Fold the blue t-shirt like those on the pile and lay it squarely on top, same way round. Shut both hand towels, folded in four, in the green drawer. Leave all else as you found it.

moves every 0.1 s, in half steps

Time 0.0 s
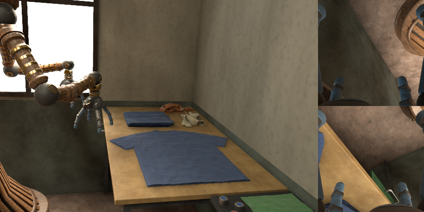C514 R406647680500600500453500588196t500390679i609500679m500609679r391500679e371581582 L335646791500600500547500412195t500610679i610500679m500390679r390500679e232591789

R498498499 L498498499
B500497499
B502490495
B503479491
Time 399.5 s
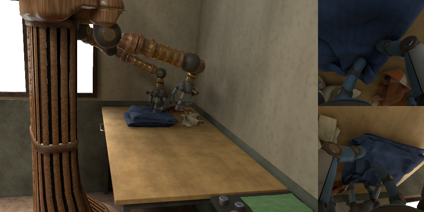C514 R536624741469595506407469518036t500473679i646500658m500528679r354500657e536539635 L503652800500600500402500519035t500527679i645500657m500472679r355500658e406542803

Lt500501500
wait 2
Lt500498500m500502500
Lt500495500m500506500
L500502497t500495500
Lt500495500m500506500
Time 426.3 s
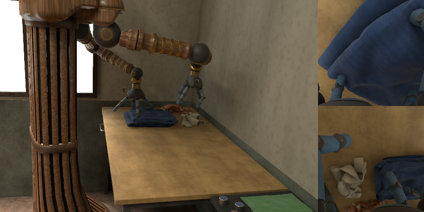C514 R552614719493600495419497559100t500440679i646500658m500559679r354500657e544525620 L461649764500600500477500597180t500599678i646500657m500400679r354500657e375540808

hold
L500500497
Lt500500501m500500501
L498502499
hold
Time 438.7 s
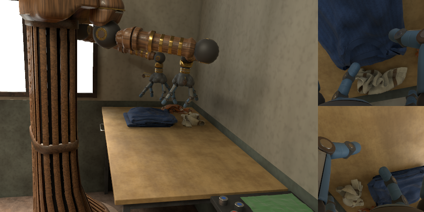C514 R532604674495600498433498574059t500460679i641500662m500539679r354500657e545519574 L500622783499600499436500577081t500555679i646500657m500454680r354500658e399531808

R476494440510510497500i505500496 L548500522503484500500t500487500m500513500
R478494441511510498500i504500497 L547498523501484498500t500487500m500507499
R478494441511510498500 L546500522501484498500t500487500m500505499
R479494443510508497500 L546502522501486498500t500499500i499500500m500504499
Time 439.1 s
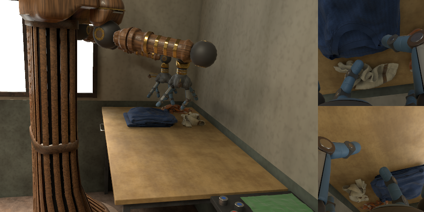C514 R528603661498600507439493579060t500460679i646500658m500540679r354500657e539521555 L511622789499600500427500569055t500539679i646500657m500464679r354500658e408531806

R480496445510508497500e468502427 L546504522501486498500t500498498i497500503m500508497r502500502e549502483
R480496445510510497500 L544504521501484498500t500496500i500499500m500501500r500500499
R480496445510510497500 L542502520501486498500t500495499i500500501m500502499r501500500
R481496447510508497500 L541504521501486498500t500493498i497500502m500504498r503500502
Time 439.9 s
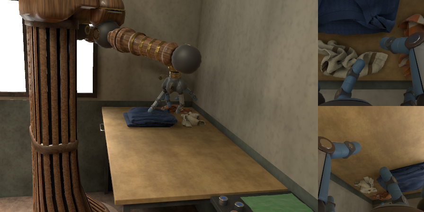C514 R521602640505598521449484584060t500460679i645500658m500540679r354500657e519523522 L529626798499600500415499552045t500534678i643500660m500470677r359500662e426534798

R487498459507506497500 L532508517501488498500t500493497m500509496r506500505
R488500462507506497500 L529506515501490498500t500502501i504500497m500494502r496500496
R492500477 L516504509t500505503m500490504r495500495
Lt500505503r492500493
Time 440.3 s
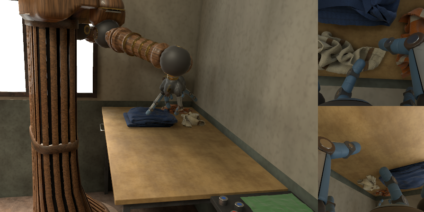C514 R519602633507597525451482585060t500460679i645500658m500540679r354500657e509525512 L535627800499600500412499547047t500534678i644500659m500468678r360500663e433534794

R499498502500500500500
R498498503 Li501500499r497500497
Lr496500496
hold
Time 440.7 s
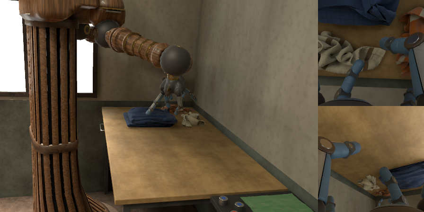C514 R519602633507597525451482585060t500460679i645500658m500540679r354500657e509525512 L535627801499600500412499547050t500535679i646500658m500465679r358500661e433534794

hold
R496498502 L496498502
hold
hold
hold
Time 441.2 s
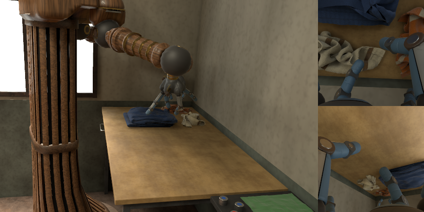C514 R519602634507597525451482585060t500460679i645500658m500540679r354500657e509525512 L535627801499600500412499547050t500535679i646500658m500465679r358500661e432534794

hold
B506501499
B516503498
B527506497
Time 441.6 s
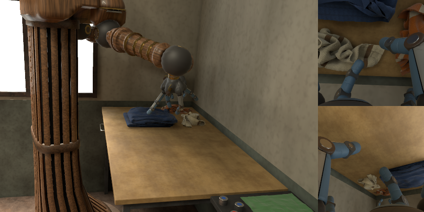C514 R522601635508596525451482585060t500460679i645500658m500540679r354500657e511525514 L538626803500600501412500548050t500535679i646500658m500465679r358500661e435534796

B533507497
B535507496
B531507497
R492496494 B523505498
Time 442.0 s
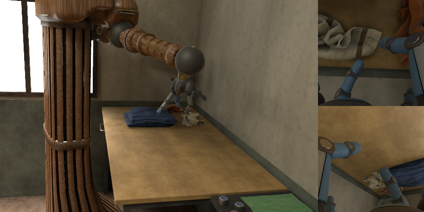C514 R534602644507597524452482586060t500460679i645500658m500540679r354500657e521525523 L551628811499600500413499549050t500535679i646500658m500465679r358500661e448534805

B511502499
hold
hold
hold
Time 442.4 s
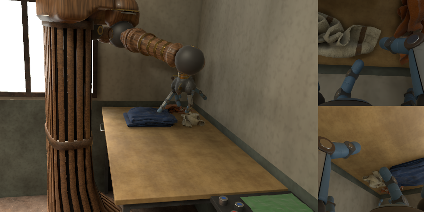C514 R534601645508597525452482586060t500460679i645500658m500540679r354500657e523524523 L552626812500600500413500549050t500535679i646500658m500465679r358500661e450534808

hold
hold
hold
hold
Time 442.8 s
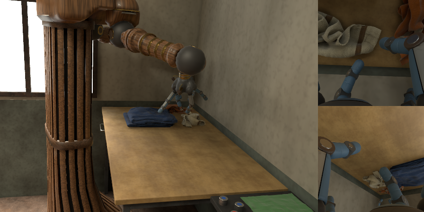C514 R535602645508597525452482586060t500460679i645500658m500540679r354500657e523525524 L553627812499600500413499549050t500535679i646500658m500465679r358500661e451534807

hold
hold
hold
L502508501
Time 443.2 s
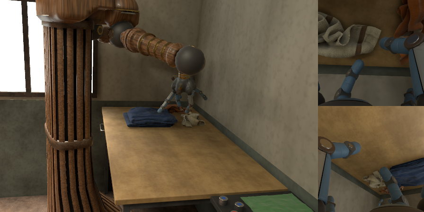C514 R535602645508597525452482586060t500460679i645500658m500540679r354500657e523525524 L553627812500600500413499549050t500535679i646500658m500465679r358500661e450534807

L505516503
L506520502498502499500
L504518501500502497500
L503520502
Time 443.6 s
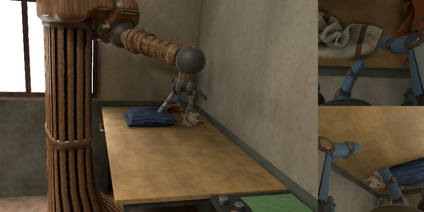C514 R535602645508597525452482586060t500460679i645500658m500540679r354500657e523525524 L554632812500600500413500550050t500535679i646500658m500465679r358500661e452537805

L505522503500500497500
L505524503
L505524503500502497500
L505524503
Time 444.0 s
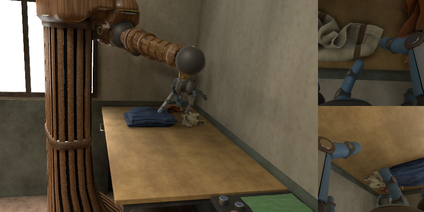C514 R535602645508597525452482586060t500460679i645500658m500540679r354500657e523525524 L556637813502600499414502550050t500535679i646500658m500465679r358500661e454540803

L506526502500502497500
L504528501
L502528501500500497500
L500526503500500497500e512512486
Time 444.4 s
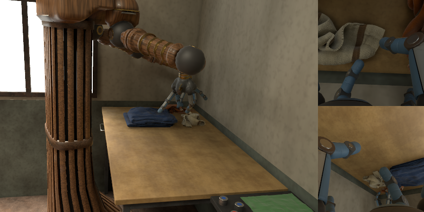C514 R535602645508597525452482586060t500460679i645500658m500540679r354500657e523525524 L558644814503600498414504551050t500535679i646500658m500465679r358500661e455544800

L500528503500502497500e516510484
L502526501500502497500
L500526500
L498526499
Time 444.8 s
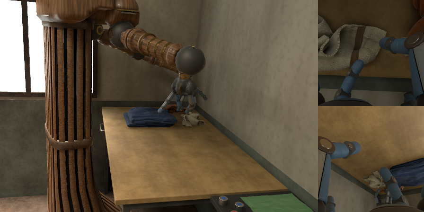C514 R535602645508597525452482586060t500460679i645500658m500540679r354500657e523525524 L558650814504600497414505552050t500535679i646500658m500465679r358500661e457546798

L499526502
L500524500
L498524499
L497522500
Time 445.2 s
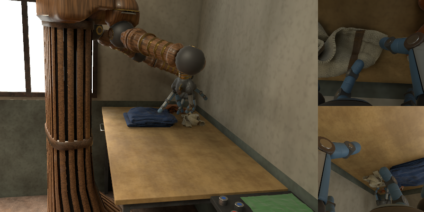C514 R535602645508597525452482586060t500460679i645500658m500540679r354500657e523525524 L559656814504600497414505552050t500535679i646500658m500465679r358500661e459549795

L497520500
L497518500
L497518498
L497510498
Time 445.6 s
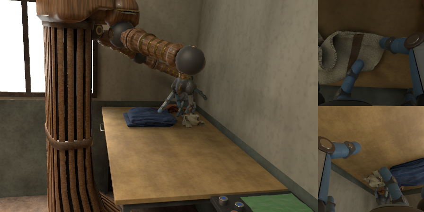C514 R535602645508597525452482586060t500460679i645500658m500540679r354500657e523525524 L559660814504600497414505552050t500535679i646500658m500465679r358500661e460552793

L497502500
hold
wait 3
L497502500
hold
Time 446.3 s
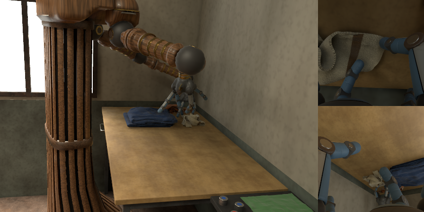C514 R535602645508597525452482586060t500460679i645500658m500540679r354500657e523525524 L559661814504600498414505552050t500535679i646500658m500465679r358500661e461552792

L497502498
L496502499
L496502499
hold
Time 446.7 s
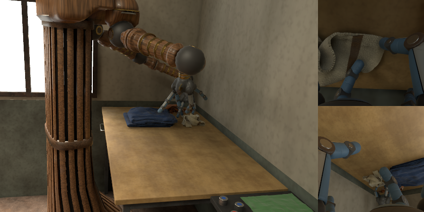C514 R535602645508597525452482586060t500460679i645500658m500540679r354500657e523525524 L559661814504600498414505552050t500535679i646500658m500465679r358500661e461553792

L498502499
hold
L496502499
hold
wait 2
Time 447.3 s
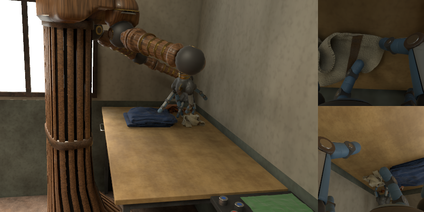C514 R535602645508597525452482586060t500460679i645500658m500540679r354500657e523525524 L559662814504600498414504552049t500534678i646500658m500465679r358500661e461553791

L498502499
hold
hold
Lt500501501
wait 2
Lt500495500m500504500r496500497
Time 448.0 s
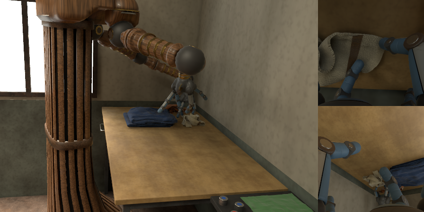C514 R535602645508597525452482586060t500460679i645500658m500540679r354500657e523525524 L559662814504600498414504551049t500534679i646500658m500465679r358500661e462553791

hold
L497504498t500495500m500505500
Lt500496500m500505500
L497502498t500496500m500505500
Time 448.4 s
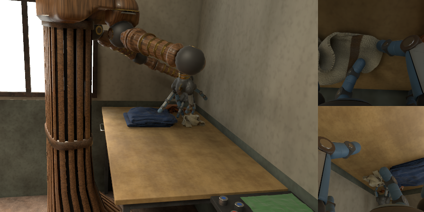C514 R535602645508597525452482586060t500460679i645500658m500540679r354500657e523525524 L559662814504600498414504552037t500527678i646500658m500471679r354500658e462553791

Lt500496500m500505500
Lt500496501m500505500
Lt500497501m500505500
Lt500496501m500505500
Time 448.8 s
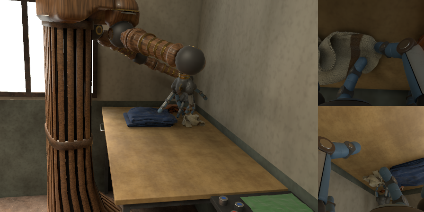C514 R535602645508597525452482586060t500460679i645500658m500540679r354500657e523525524 L559662814504600498414504552026t500522679i646500658m500476679r354500658e461553791

L496504499t500495500m500505500
Lt500495500m500505500
Lt500495500m500505500
Lt500496501m500505500
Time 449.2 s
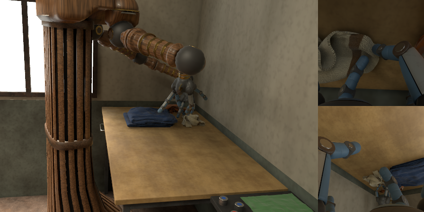C514 R535602645508597525452482586060t500460679i645500658m500540679r354500657e523525524 L559662814504600498414505552015t500515679i646500658m500481679r354500658e461553791

Lt500496501m500506500
Lt500496500m500505500
Lt500495500m500506500
L496504499t500494500m500506500
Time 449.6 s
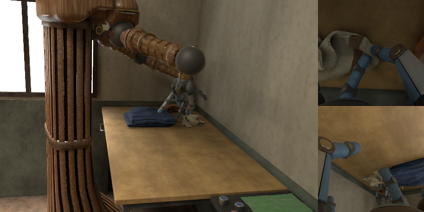C514 R535602645508597525452482586060t500460679i645500658m500540679r354500657e523525524 L559661814504600498414505552006t500511680i646500658m500486680r354500658e461553791

Lt500496499m500501499
L496504499t500493496i498500501m500510495r502500501
Lt500488493i493500506m500518490r506500505
Lt500485491i492500506m500523487r508500506
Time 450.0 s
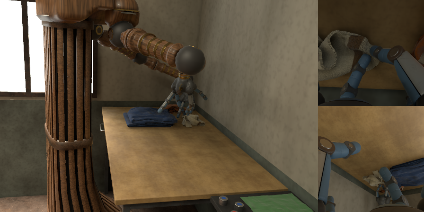C514 R535602645508597525452482586060t500460679i645500658m500540679r354500657e523525524 L559661814504600498414505552004t500510680i642500661m500487680r358500660e461553791

Li492500506r508500506
Li492500506r508500506
Li492500505r508500506
Li492500505r508500505
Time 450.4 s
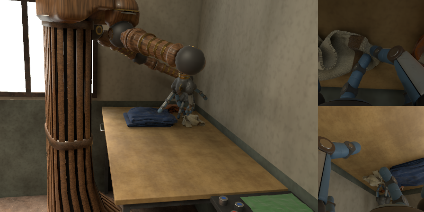C514 R535602645508597525452482586060t500460679i645500658m500540679r354500657e523525524 L559661814504600498414505552003t500510680i632500668m500487680r367500668e461553791

Li492500505r508500505
Li492500505r508500505
Li492500504r508500505
Li492500504r509500505
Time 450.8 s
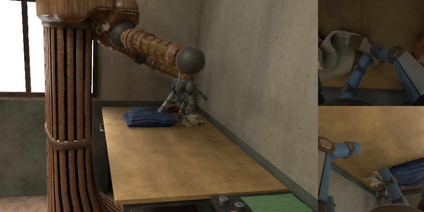C514 R535602645508597525452482586060t500460679i645500658m500540679r354500657e523525524 L559661814504600498414505552003t500510680i624500673m500487680r375500673e461553791

Li493500504r508500504
hold
Li496500502r504500502
hold
hold
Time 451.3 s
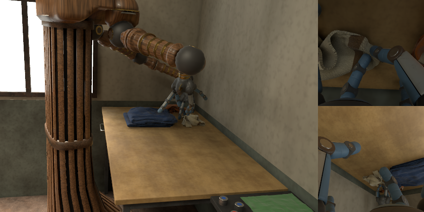C514 R535602645508597525452482586060t500460679i645500658m500540679r354500657e523525524 L559662814504600498414505552003t500510680i616500677m500487680r385500677e461553791

hold
hold
hold
L496506499
L496504499
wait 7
L496500499
hold
L496496499
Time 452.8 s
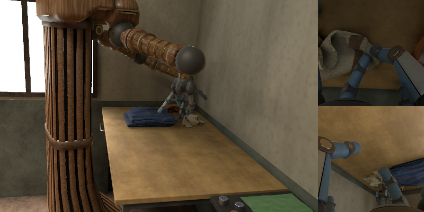C514 R535602645508597525452482586060t500460679i645500658m500540679r354500657e523525524 L559661814504600498414505552003t500510680i616500677m500487680r385500677e461553791

L497492498
L498488496
L498484496
L498480496
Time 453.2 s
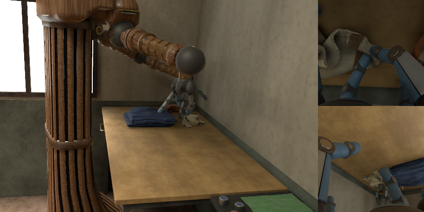C514 R535602645508597525452482586060t500460679i645500658m500540679r354500657e523525524 L559659813504600498414505552003t500510680i616500677m500487680r385500677e460552793

L497478493
L499476492
L499472492
L499470492
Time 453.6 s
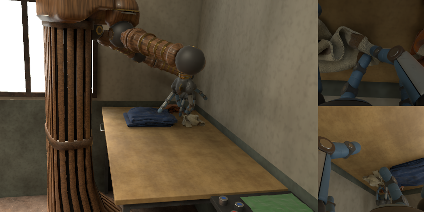C514 R535602645508597525452482586060t500460679i645500658m500540679r354500657e523525524 L559654812504600498414505552003t500510680i616500677m500487680r385500677e459550795

L499468492
L499466492
L500464490
L500464490e504480505
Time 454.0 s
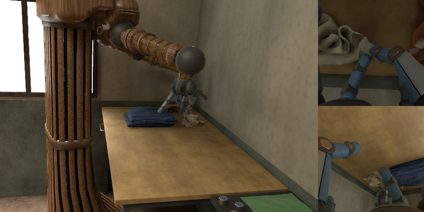C514 R535602645508597525452482586060t500460679i645500658m500540679r354500657e523525524 L560647810504600498414505552003t500510680i616500677m500487680r385500677e457547798

L500466490e507480505
L500470493e507486500
L499478494e507490497
L498486496
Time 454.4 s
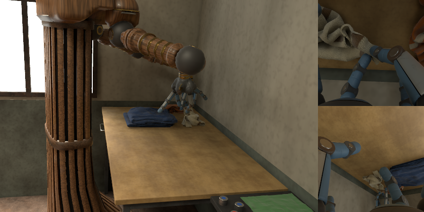C514 R535602645508597525452482586060t500460679i645500658m500540679r354500657e523525524 L560641808504600498414505552003t500510680i616500677m500487680r385500677e456543800

hold
hold
hold
L498486496498500499500
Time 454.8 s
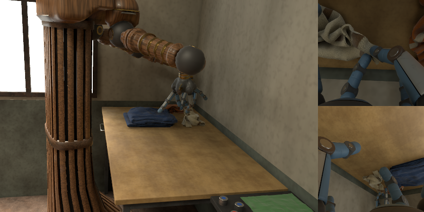C514 R535602645508597525452482586060t500460679i645500658m500540679r354500657e523525524 L560640808504600498414505552003t500510680i616500677m500487680r385500677e456543800

L500474490500500497500
L499468487
L499468487500498497500
L500466490500498497500
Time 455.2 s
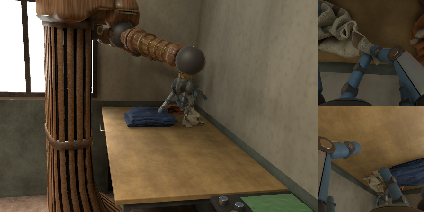C514 R535602645508597525452482586060t500460679i645500658m500540679r354500657e523525524 L561634805506600498414507551003t500510680i616500677m500487680r385500677e454541802

L499466487500498497500
L500466486500498497500
L500466486
L501464484500500497500e502482504
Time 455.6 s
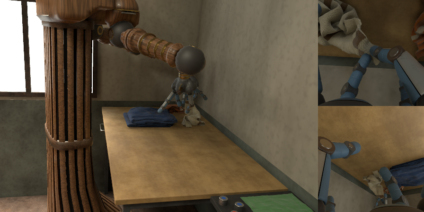C514 R535602645508597525452482586060t500460679i645500658m500540679r354500657e523525524 L562626802508600498414508550003t500510680i616500677m500487680r385500677e453538804

L501462484500498497500e502480504
L500462483500498497500e500486503
L500462483500498497500e500486503
L500462483500498497500e503486502
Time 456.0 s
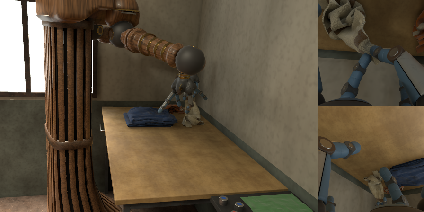C514 R535602645508597525452482586060t500460679i645500658m500540679r354500657e523525524 L562619799510599498413510549003t500510680i616500677m500487680r385500677e451534806

L501462481500498497500e504488501
L502462480500500497500e504484501
L504460481500500497500
L503458478498498496500
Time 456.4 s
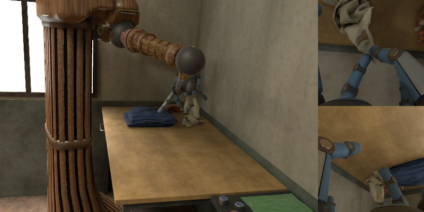C514 R535602645508597525452482586060t500460679i645500658m500540679r354500657e523525524 L564610794513599498413512548003t500510680i616500677m500487680r385500677e451530808

L502460477498498496500
L500460478501498496500
L503458478501496496500
L503458478501496496500
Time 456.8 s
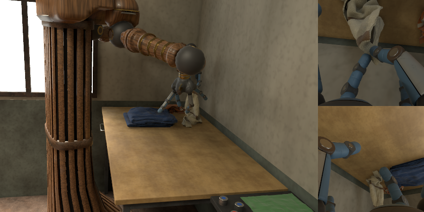C514 R535602645508597525452482586060t500460679i645500658m500540679r354500657e523525524 L565601789516599499412515546003t500510680i616500677m500487680r385500677e450527809

L503458475501498496500e508480499
L503458475500498497500e510480497
L504458473498496496500e510482497
L504458473499496494500
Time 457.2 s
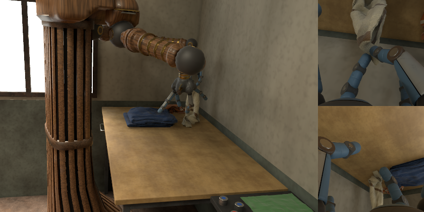C514 R535602645508597525452482586060t500460679i645500658m500540679r354500657e523525524 L567592783519598499412518543003t500510679i616500677m500487680r385500677e451523809

L502458472501498496500
L502458472501498496500
L503458471501496496500
L505458472
